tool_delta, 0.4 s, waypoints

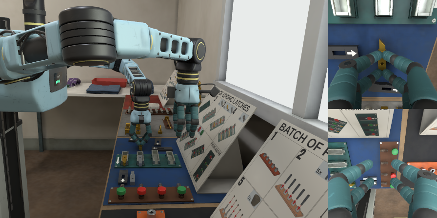R 67 229 703, -1 100 0, 10 0 -100, 29, tips 19 -23 131, 19 23 131, -19 23 131, -19 -23 131. L -80 382 1004, 0 100 0, -100 0 -10, 0, tips 18 7 130, 19 -8 130, -19 -8 130, -19 7 130. Base. Camera 419, 1 24 97, 100 -4 0

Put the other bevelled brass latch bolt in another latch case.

R500500500500500500499t500501500i500499500m500499500r500501500 L553475470501501499500t500489494i500516491m500515492r500485492 B500500500
